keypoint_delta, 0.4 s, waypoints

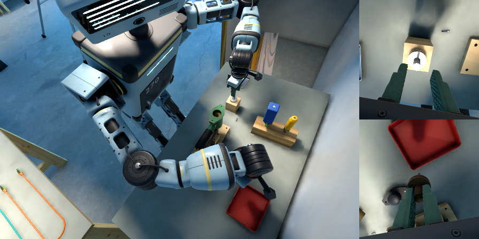R 132 719 165, 1 100 1, -78 2 -63, 13. L 168 762 601, -1 100 0, -63 -1 -78, 36. Base. Camera 1673, -13 85 51, 99 15 0

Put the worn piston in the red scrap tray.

R512547443508498468525497486 L500500500
